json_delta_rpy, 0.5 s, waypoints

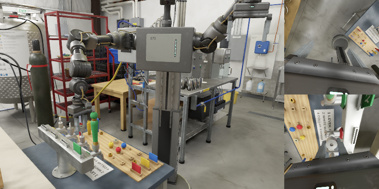R 593 -292 241, 0 0 -100, 97 -25 0, 33. L 493 397 671, 0 0 -100, 0 -100 0, 110. Base. Camera 1350 267 655, -92 -30 -26, -31 95 1

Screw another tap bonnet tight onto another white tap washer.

{"right": {"position": {"x": -0.2, "y": 0.0, "z": -12.1}, "grip": 0.01}, "left": {"position": {"x": -0.3, "y": -0.2, "z": 0.2}}, "base": {"forward": 0.1, "left": 0.0, "turn_left": 0.0}}
